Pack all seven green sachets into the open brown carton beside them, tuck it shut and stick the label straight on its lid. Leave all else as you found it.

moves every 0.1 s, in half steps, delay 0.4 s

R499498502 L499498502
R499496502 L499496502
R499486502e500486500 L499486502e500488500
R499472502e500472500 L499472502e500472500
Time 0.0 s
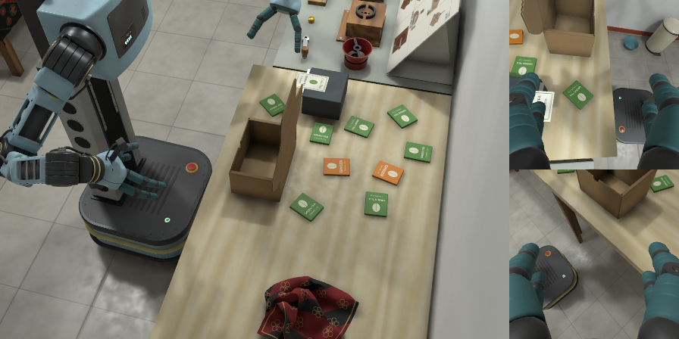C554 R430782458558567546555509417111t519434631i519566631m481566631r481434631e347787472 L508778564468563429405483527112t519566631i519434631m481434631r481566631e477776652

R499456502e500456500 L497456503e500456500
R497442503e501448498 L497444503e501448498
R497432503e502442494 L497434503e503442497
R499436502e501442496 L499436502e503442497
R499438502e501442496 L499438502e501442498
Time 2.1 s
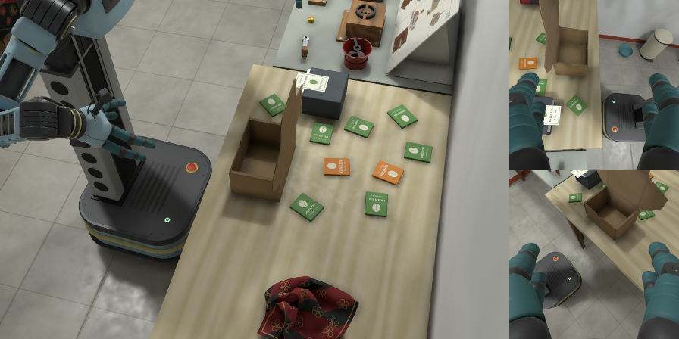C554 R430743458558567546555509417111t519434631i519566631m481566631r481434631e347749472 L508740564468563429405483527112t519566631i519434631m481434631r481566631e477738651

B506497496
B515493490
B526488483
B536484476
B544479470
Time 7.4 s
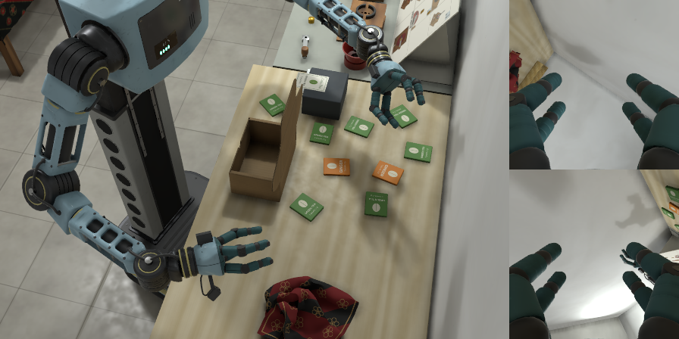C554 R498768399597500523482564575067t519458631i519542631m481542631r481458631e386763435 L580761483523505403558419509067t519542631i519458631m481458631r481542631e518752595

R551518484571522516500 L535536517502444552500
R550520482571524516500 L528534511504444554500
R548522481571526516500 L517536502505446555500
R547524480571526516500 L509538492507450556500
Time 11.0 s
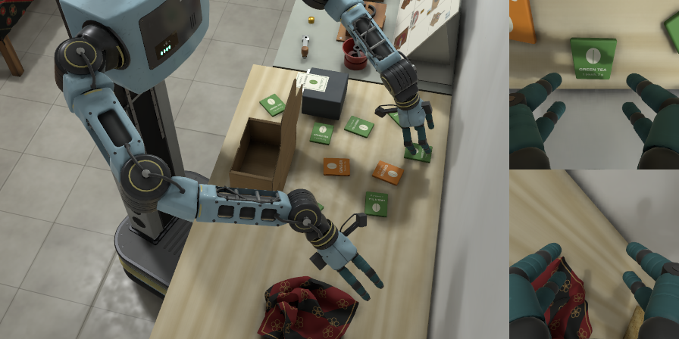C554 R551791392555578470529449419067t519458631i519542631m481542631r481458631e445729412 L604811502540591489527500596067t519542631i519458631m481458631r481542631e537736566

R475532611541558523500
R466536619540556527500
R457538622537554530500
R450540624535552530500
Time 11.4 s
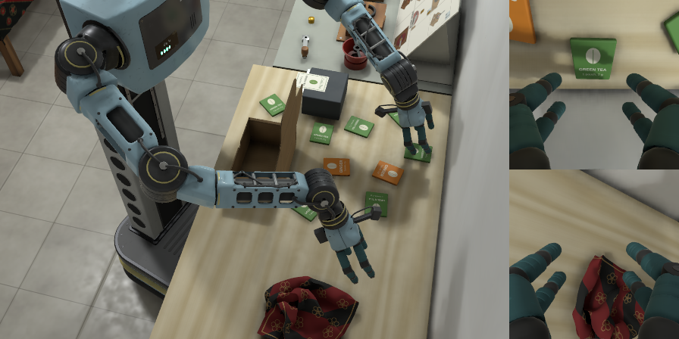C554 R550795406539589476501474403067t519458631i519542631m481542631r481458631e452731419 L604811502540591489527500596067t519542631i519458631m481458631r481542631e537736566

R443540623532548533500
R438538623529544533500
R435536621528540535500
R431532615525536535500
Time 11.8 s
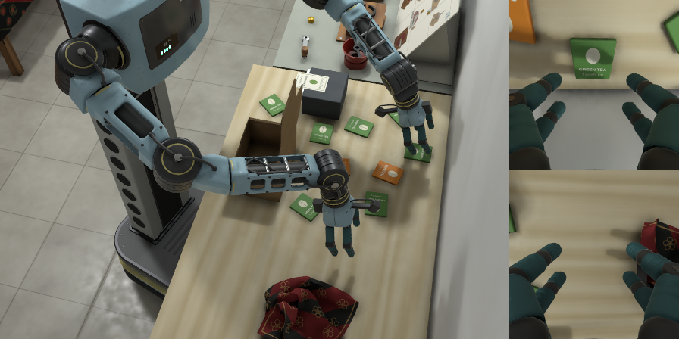C554 R545801425519598488472494404067t519458631i519542631m481542631r481458631e458733425 L604811502540591489527500596067t519542631i519458631m481458631r481542631e537736566

R435528605521532534500e508522533
R442520588518526529500
R453514566513518522500
R469508539508510515500 L497498500
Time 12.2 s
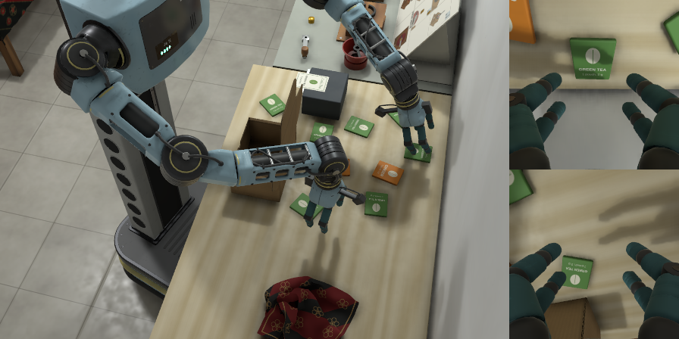C554 R535808446499600503448502414067t519458631i519542631m481542631r481458631e460738432 L604811502540591489527500596067t519542631i519458631m481458631r481542631e537736566

hold
hold
hold
hold
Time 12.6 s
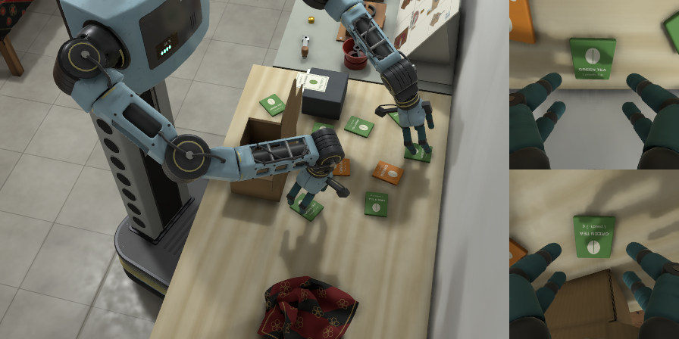C554 R526811460485598513436500423067t519458631i519542631m481542631r481458631e460742436 L604811502540591489527500596067t519542631i519458631m481458631r481542631e537736566

hold
hold
R494498500 L494496500
R493498499
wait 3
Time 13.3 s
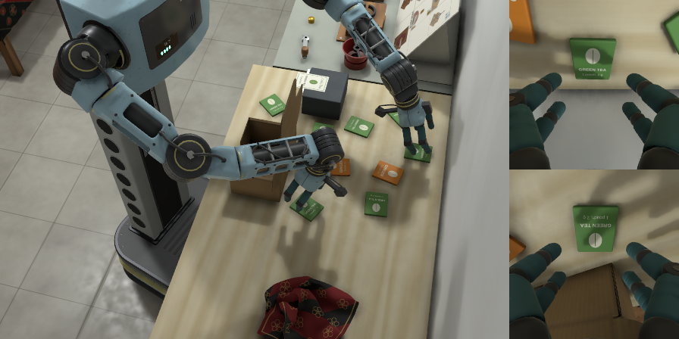C554 R525811461483597514436500423067t519458631i519542631m481542631r481458631e461742437 L604811502540591489527500596067t519542631i519458631m481458631r481542631e537736566

L504516498
L512534495500502500500
L515546495
L514544493
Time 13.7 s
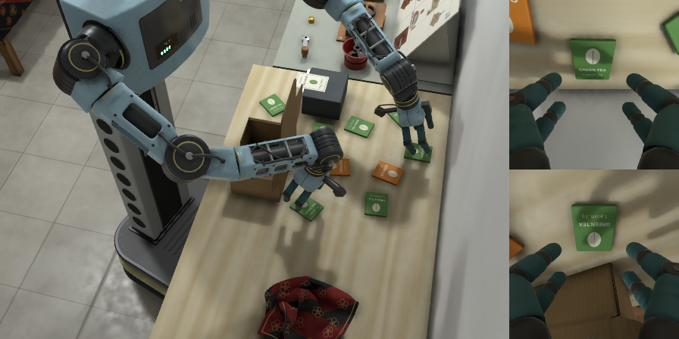C554 R524811461483597514436500423067t519458631i519542631m481542631r481458631e460742436 L603811503540591489527500596067t519542631i519458631m481458631r481542631e537736567

L510538495
L507534495
R497498500 L504522498
hold
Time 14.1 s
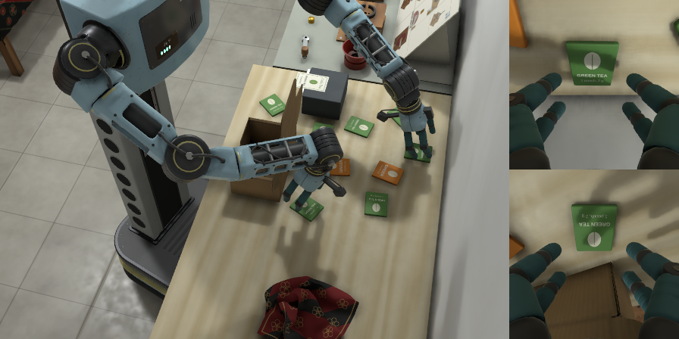C554 R524811461483597514436500423067t519458631i519542631m481542631r481458631e460742436 L606816502539591489527500596067t519542631i519458631m481458631r481542631e536738563

hold
hold
hold
Lt500494500i500506500m500506500r500494500
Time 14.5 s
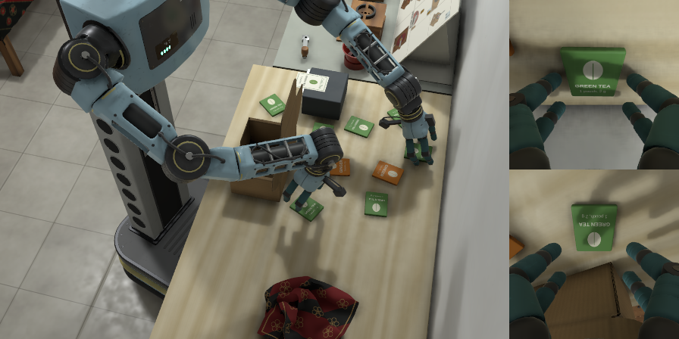C554 R524811461483597514436500423067t519458631i519542631m481542631r481458631e460742436 L607821501539591489528500596068t519542631i519458631m481458631r481542631e534740556

Lt500488500i500512500m500512500r500488500
hold
Lt500498500i500503500m500502500r500498500
L494502500t500496499i500507499m500505499r500495499
L493488502
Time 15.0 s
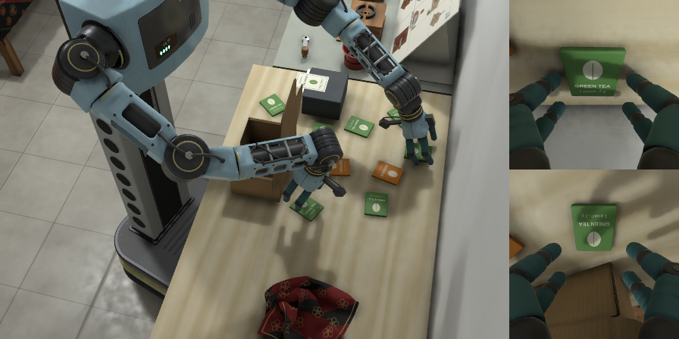C554 R524811461483597514436500423067t519458631i519542631m481542631r481458631e460742436 L607821501540591489527500596068t519542631i519458631m481458631r481542631e534740555

L489472504m500505499r500495499
L486456504502500504500t500496500i500506500m500504500r500496500
L481448507504498511500
L471438515506496521500
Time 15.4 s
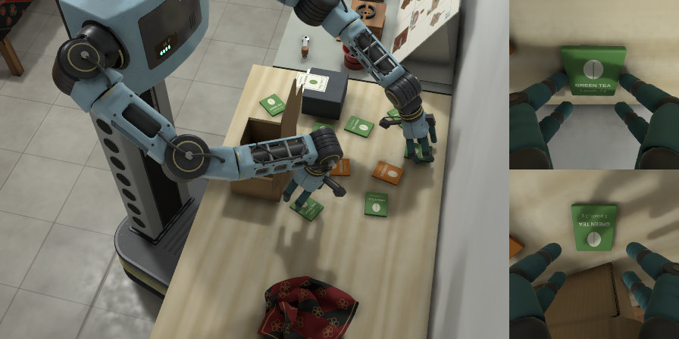C554 R524811461483597514436500423067t519458631i519542631m481542631r481458631e460742436 L607821501540591489527500596054t518534631i519464631m481467631r481533631e534740555

L462428525509494529500
L446416535511494533500
L432404544512494535500
L421398548511494530500
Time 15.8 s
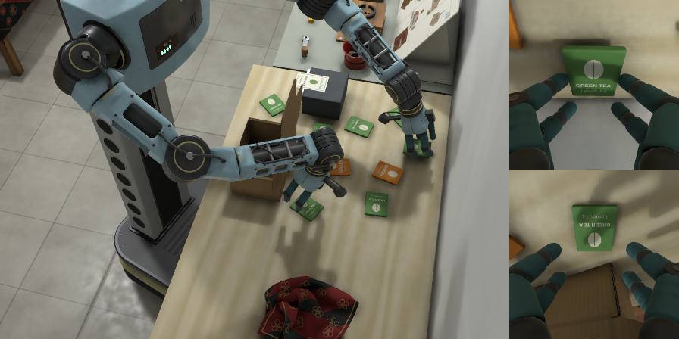C554 R524811461483597514436500423067t519458631i519542631m481542631r481458631e460742436 L606816502538592489527500596051t518533631i519466631m481472631r481528631e536738560

L415396548509494529500e510456565
L411398547509494526500
L408400545509496524500t500495499i500507499m500502499r500498499
L404402541507496522500
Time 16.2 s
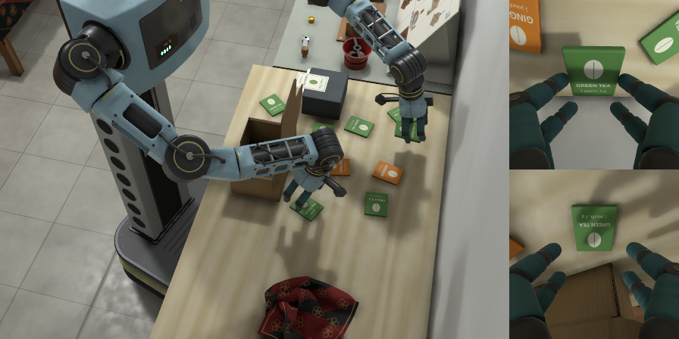C554 R524811461482597514436500423067t519458631i519542631m481542631r481458631e460742436 L598804507523597495524499597050t518532631i519466631m481473631r481527631e538733568

L401404538508496521500
L396406537507496519500
L395408533507498517500
L390412529505498515500
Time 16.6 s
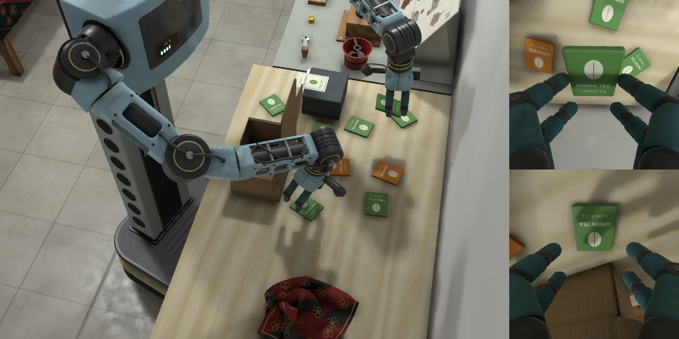C554 R524811461482597514436500423067t519458631i519542631m481542631r481458631e460742436 L584787515509600500521498598049t518532631i519467631m481473631r481527631e539726580

L387414526507498514500
L384418521505498512500
L382422517505498512500
L377426510
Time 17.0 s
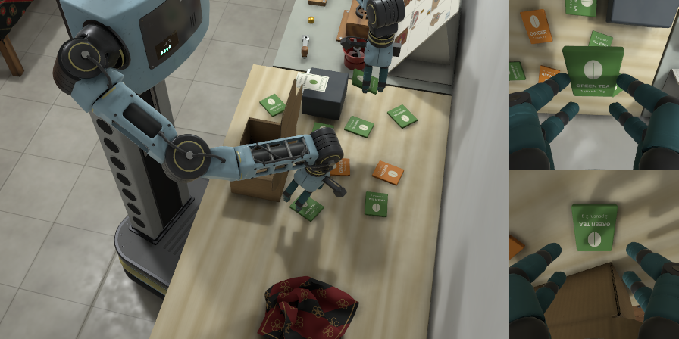C554 R524811461482597514436500423067t519458631i519542631m481542631r481458631e460742436 L568772521500600503519497598048t518531630i519467631m481475630r481525630e538721590

L374432504e503476500
L369440495e509468487
L367450485e515468473
L365466470500502500500e524468452
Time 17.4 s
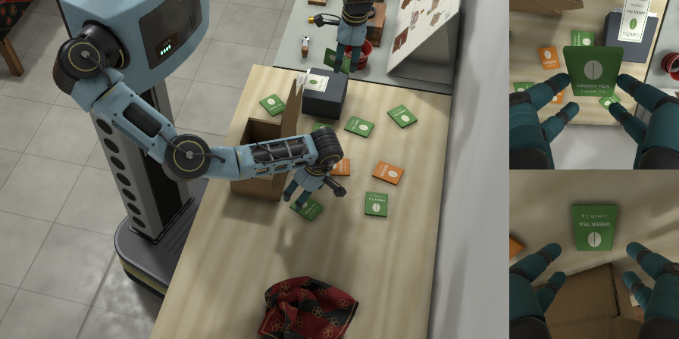C554 R524811461482597514436500423067t519458631i519542631m481542631r481458631e460742436 L549758525495600505518496598047t518531630i519467631m481475630r481525630e536718595

L369484455498502496500e529476424
L379510437496502489500e531486394
L394534424493504483500e527484378
L415562415492504479500e518494370
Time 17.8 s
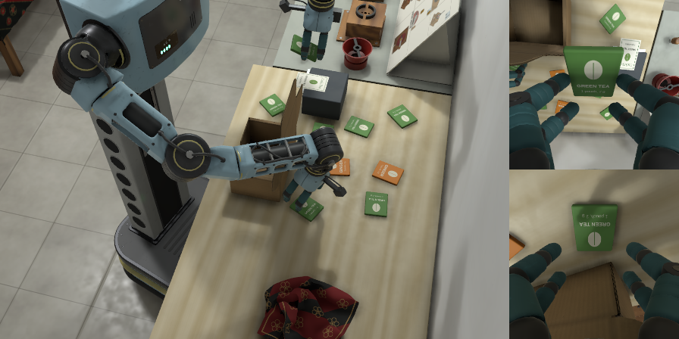C554 R524811461482597514436500423067t519458631i519542631m481542631r481458631e460742436 L531749525493600506518495598047t518531630i519467631m481475630r481525630e537713594

L436582412491506476500
L457598415490506475500
L472608420488506474500
L485616429487506473500
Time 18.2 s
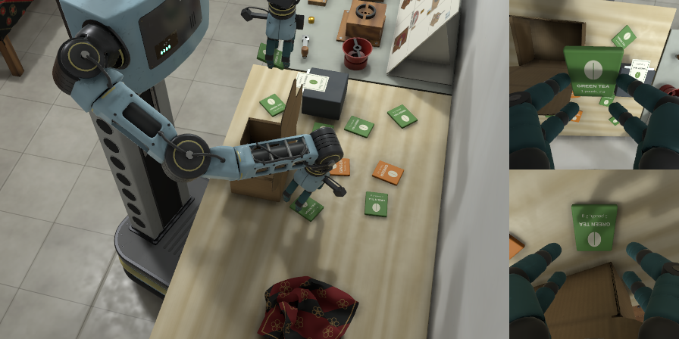C554 R524811461482597514436500423067t519458631i519542631m481542631r481458631e460742436 L509749515499600505519495598047t518531630i519467631m481475630r481525630e542710579

L494622437487506473500
L499622449487506473500
L500618463488506474500
L501600477490506475500
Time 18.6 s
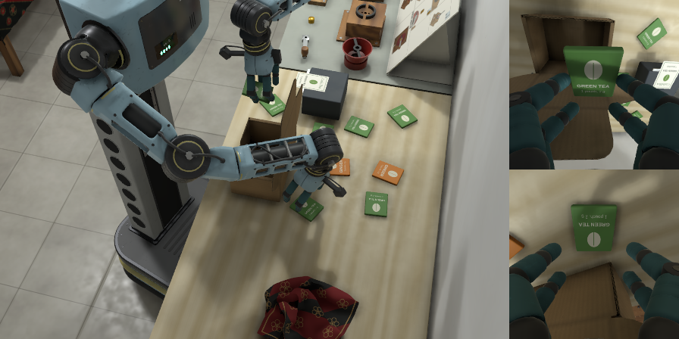C554 R524811461483597514436500423067t519458631i519542631m481542631r481458631e460742436 L502764501513599501521496598047t518530630i519468631m481475630r481525630e543713559

L499578489492506482500
L498548496494504489500e491516486
L498524499
hold
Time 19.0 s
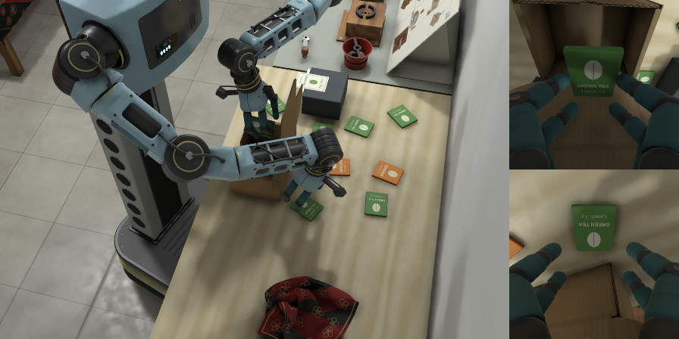C554 R524811461483597514436500423067t519458631i519542631m481542631r481458631e460742436 L502784492528596495523499597047t518530630i519468631m481475630r481525630e539722549

hold
hold
hold
hold
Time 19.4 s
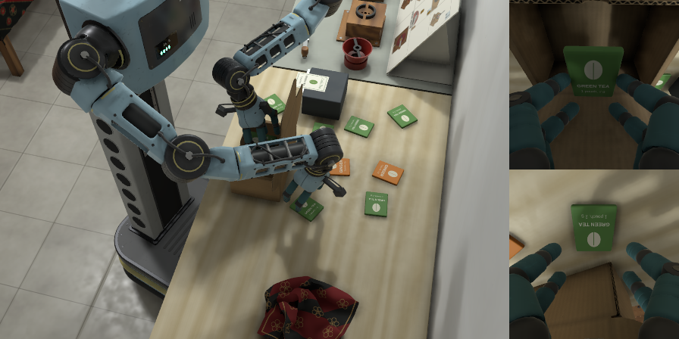C554 R524811461483597514436500423067t519458631i519542631m481542631r481458631e460742436 L502794490536593491526500597047t518530630i519468631m481475630r481525630e537726545

hold
L499502502
hold
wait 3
R494518500 L499522502500500497500
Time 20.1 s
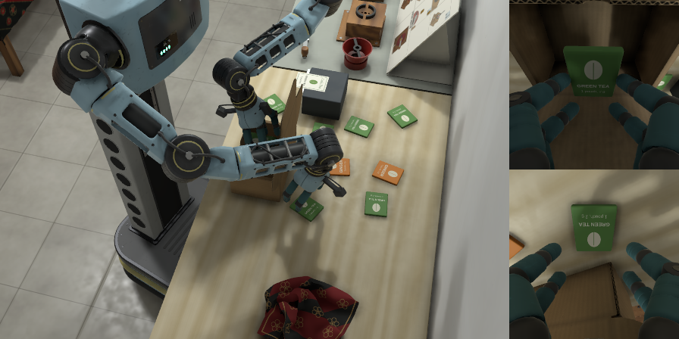C554 R524811461483597514436500423067t519458631i519542631m481542631r481458631e460742436 L502794490536593490526500597047t518530630i519468631m481475630r481525630e537726545

R492536501501502498500 L497546503
R490546502 L497578503
R492544503 L499596502
R493540505 L499600502
R493536505 L499592502e481538494
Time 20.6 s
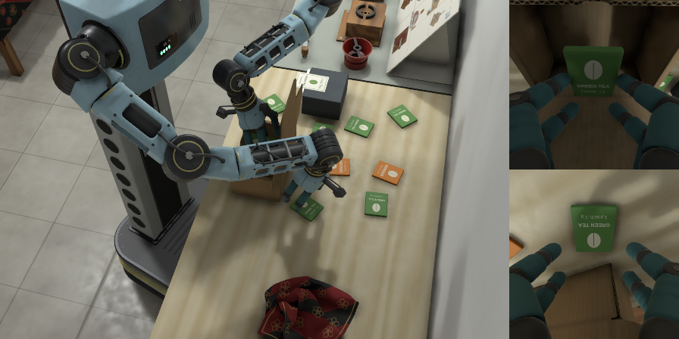C554 R524813461483597514436500423067t519458631i519542631m481542631r481458631e460742436 L503796490536593490526500597047t518530630i519468631m481475630r481525630e537726545

R495524503 L497574503
L497554503
L499530502
L499514502
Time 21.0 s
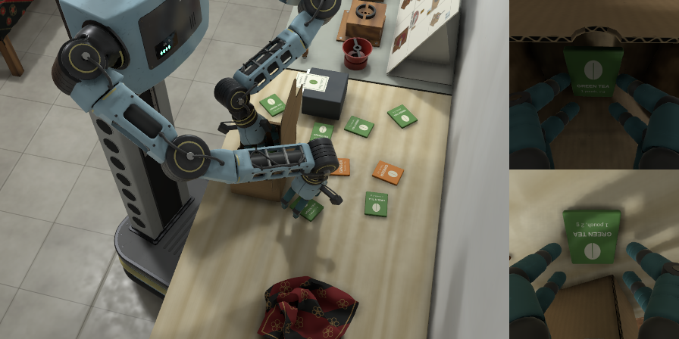C554 R523820462483597515435500424067t519458631i519542631m481542631r481458631e460745439 L503811490537592491525500597047t518530630i519468631m481475630r481525630e534733545

hold
hold
hold
Rt500506500i500494500m500494500r500505500 Lt500498500i500504499
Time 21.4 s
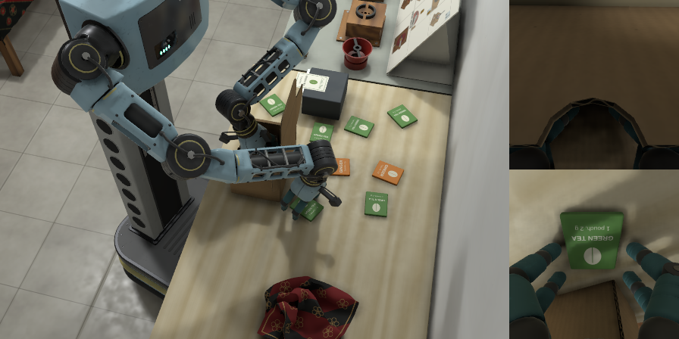C554 R522822462483597515435500424067t519458631i519542631m481542631r481458631e460746440 L503820490537592490526500597047t518530630i519468631m481475630r481525630e532737544

Rt500512500i500488500m500488500r500511500 Lt500499500i500501500
Rm500488500r500512500 Lt500501500i500499500m500499500r500501500
Rt500503500i500494500m500495500r500505500 Lt500503500i500497500m500496500r500504500
Rt500503499i500492499m500495499r500505499 Lt500505500i500495500m500494500r500506500
Rt500504499i500491499m500496499r500504499 Lt500512500i500488500m500485501r500515501
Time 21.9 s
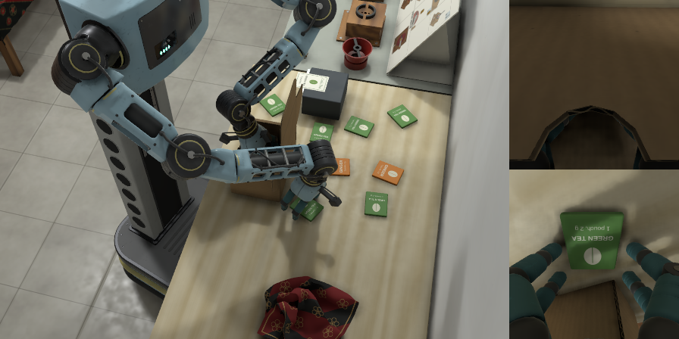C554 R522822462483598514435500424065t519460631i519541631m481540631r481460631e460746440 L503820490537593490526500597047t518531630i519468631m481475630r481525630e532738544

Lt500509500i500492500
Rm500497500 Li500495500m500489501r500511501
hold
hold
